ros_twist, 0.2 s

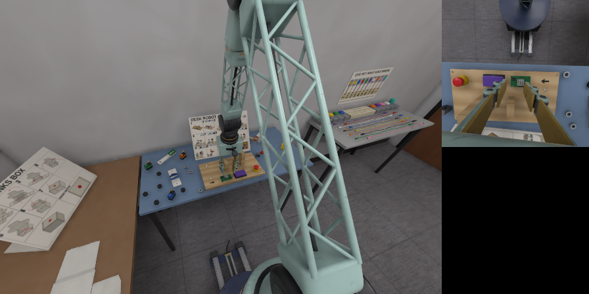R 637 -55 94, 0 -2 -100, 11 99 -2, 51. Base. Camera 60 184 826, 71 -23 -66, -31 -95 0

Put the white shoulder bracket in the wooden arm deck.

twist: {linear: {x: 0.071, y: 0.221, z: -0.007}, angular: {x: 0.01, y: -0.01, z: 1.45}}
gripper: {position: 0.051}
cmd_vel: {linear: {x: 0.000, y: 0.000}, angular: {z: 0.00}}
